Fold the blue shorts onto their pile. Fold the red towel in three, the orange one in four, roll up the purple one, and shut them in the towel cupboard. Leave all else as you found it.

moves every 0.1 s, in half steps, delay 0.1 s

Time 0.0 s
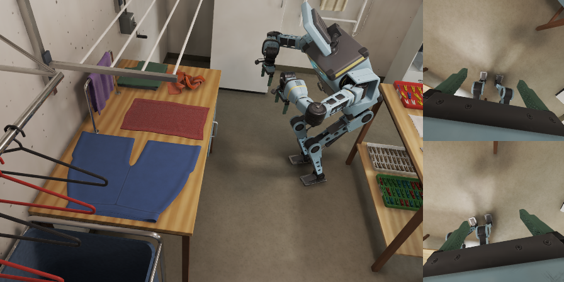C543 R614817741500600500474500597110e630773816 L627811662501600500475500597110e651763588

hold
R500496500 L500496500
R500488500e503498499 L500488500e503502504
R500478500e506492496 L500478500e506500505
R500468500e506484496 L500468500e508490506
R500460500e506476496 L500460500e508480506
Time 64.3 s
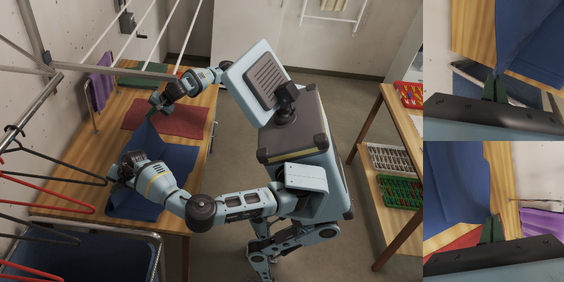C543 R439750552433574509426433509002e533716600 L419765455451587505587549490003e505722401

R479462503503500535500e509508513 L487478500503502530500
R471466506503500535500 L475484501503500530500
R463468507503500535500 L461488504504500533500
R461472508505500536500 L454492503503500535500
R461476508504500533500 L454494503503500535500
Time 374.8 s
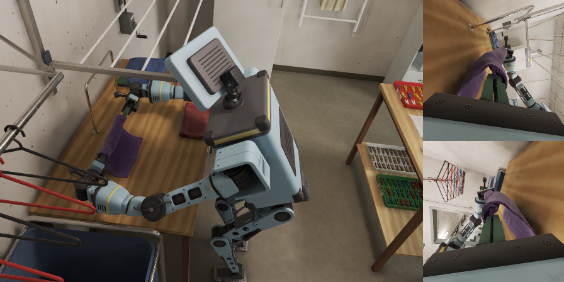C543 R406774570484513402455587519003e491758615 L397774511513512598548413505005e464762435

hold
hold
hold
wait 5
R500500500503498517500 L501500498503502517500
R500498500505496531500 L500500500504504533500
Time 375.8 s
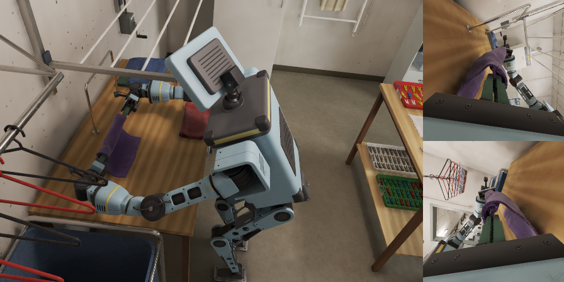C543 R406774570484512402452586519003e491758614 L397773511513512598552414504005e464761434

R499498502504496537500 L500500500504506537500
R499500502504496537500 L500498500504506537500
R499500502504496537500 L500498500504504537500
R499498502504498537500 L500500500504504537500
R499500502505498536500 L499498497504504537500
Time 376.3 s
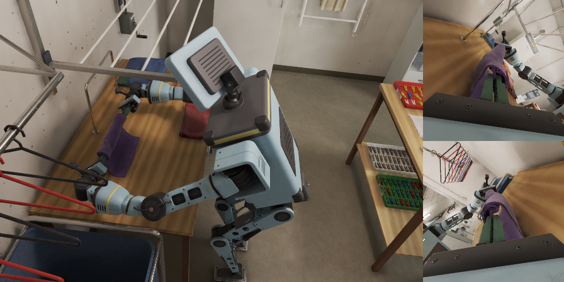C543 R406774570484511402425563520003e490759613 L397773511512512599578437498005e464762435

R501500503507496537500 L500498500504506537500
R500498500506496538500 L500500500504506537500
R500498500504496537500e500496500 L498500499506504538500
R499500502504496537500 L499500497504504537500
R498498504504496537500 L501500498504504537500
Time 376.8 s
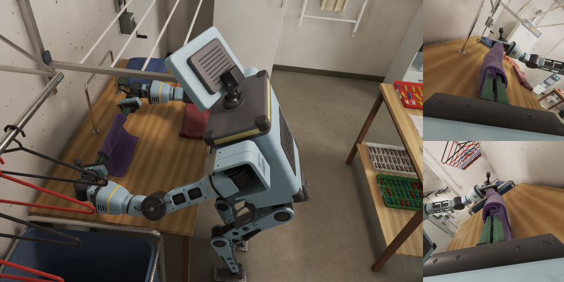C543 R406774570484511402407532519003e490760613 L397773511513511599594468491005e464762437

R499500502505496536500 L501500498504504537500
R500498500505496536500 L498498499504504537500
R502500501504496537500 L498498499504506537500
R501500503505496536500 L499498497503506535500
R499500502503498521500 L501500498503502521500
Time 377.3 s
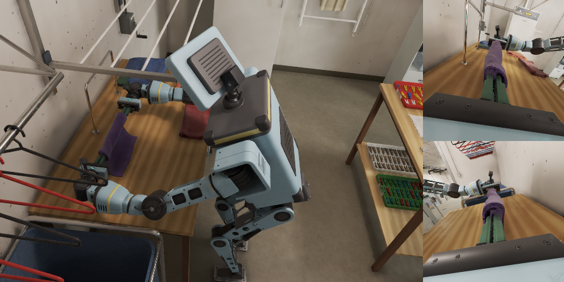C543 R405774570484510402401498516003e490760611 L397773511513511599599502487005e464763438

R499498502501500507500
hold
hold
hold
R500502500504498515500 L498500499499504515500
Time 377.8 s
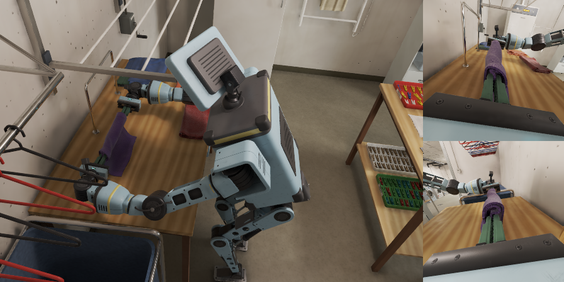C543 R405773570484510402402491515003e490760611 L397773511513510599599508486005e465763437

R499504502506496529500 L496502498501506531500e496488500
R499504502508496535500 L498502499502506538500
R499504502508496535500 L499506497501504536500
R499504502508496535500 L498504499501504536500
R497504501508496535500 L498504499503504537500
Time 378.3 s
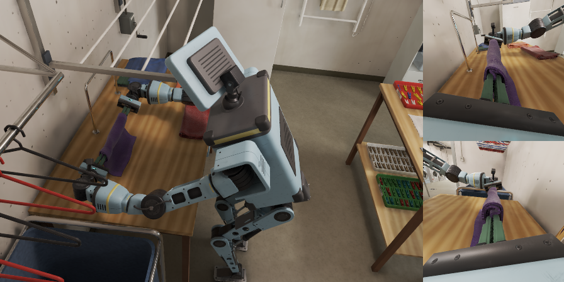C543 R405775571484513402407464510003e489760611 L396774511514513598592535483005e464762438

R497504501508494535500 L498504499503506537500
R500504500508494535500 L498506499500506538500
R500504500507496537500 L498504499500506538500
R499504502507496537500e500494504 L501502498501504536500
R497504501508494535500 L500502500503504537500
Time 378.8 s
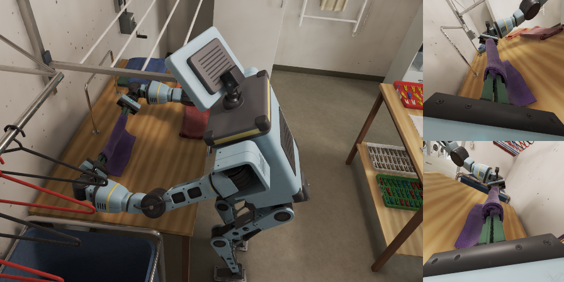C543 R405776570485515402424435502003e488760609 L396775511513516598574565480005e464761439

R496502503510496536500 L498504499503506537500
R497504501508496535500 L498506499501506536500
R499504502507496532500 L498504499502504534500
R500502500506496520500 L498502499501502521500
hold
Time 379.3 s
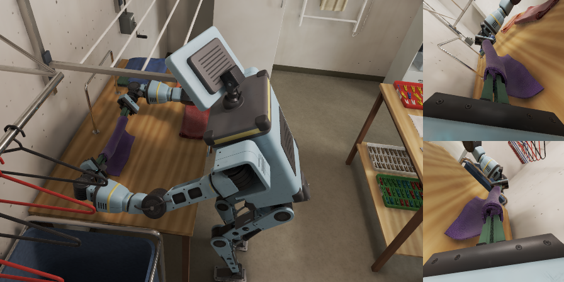C543 R404777571485517403447415493003e488758609 L396776511512517598549585479005e464762439

hold
hold
hold
R493514501509500504500 L496514500491500509500
R488528501518500509500 L489528499483500516500
R485534499524502511500 L487534500481500517500
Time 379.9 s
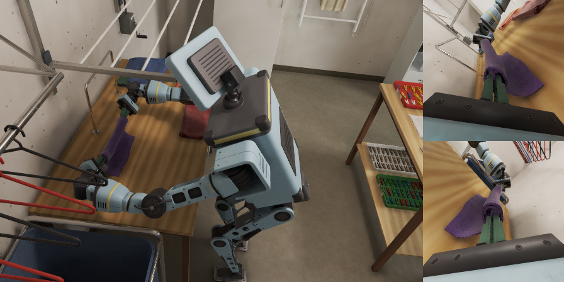C543 R403779571485522404450414488003e487758609 L395778511511522597544586475005e464762439

R485534499524502511500 L487536500479500517500
R486534502524500511500 L486534502479500517500
R484534501524500509500 L484532501479500517500
R485534499525500507500 L487534500477502516500
R487532499523498507500 L488532501478502514500
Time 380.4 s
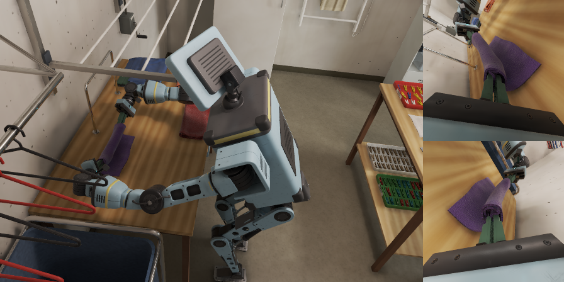C543 R399788571482541411458414469003e485756607 L391787512507541591531586459005e462759441

R488530501523498507500 L488530501479502512500
R488530501523498507500 L488530501479504512500
R489532499524496505500 L488530501477504511500
R489530499522498504500 L488528501480504510500
R491518500514498504500 L493518501486502507500
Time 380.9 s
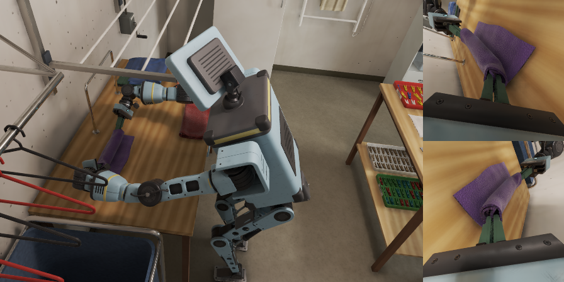C543 R396796571481558421464421450003e482753604 L388795512503559581520579442005e460755446

hold
hold
hold
R500500500501500498505 L501504498500500500510
L501504498500500500503
